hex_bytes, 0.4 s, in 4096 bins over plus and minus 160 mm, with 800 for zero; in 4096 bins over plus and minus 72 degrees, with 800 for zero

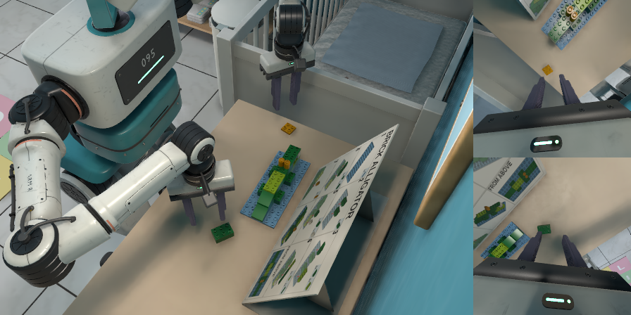R -99 859 494, 1 100 0, -98 1 -18, 54. L 96 860 841, 0 100 -1, -93 -1 -38, 38. Base. Camera 977, -3 79 61, 100 4 0

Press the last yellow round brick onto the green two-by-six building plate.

80080080080080080094772578B7FA808800905B33800800800
